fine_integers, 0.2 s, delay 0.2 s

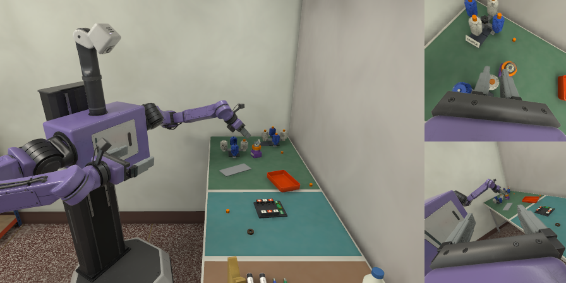R 362 -120 307, -3 100 -7, 99 2 -12, 94. L 369 642 118, 40 54 -74, 80 -60 0, 26. Camera 948 -638 667, -49 78 -39, 85 52 -1
36228,-12040,30712,-12961,-11836,-10656,9400,36856,64224,11764,-23833,-11863,-9212,2551

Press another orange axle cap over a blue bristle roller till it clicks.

36264,-12045,30694,-12967,-11833,-10655,9400,45225,69566,12399,-23953,-11919,-9060,2551
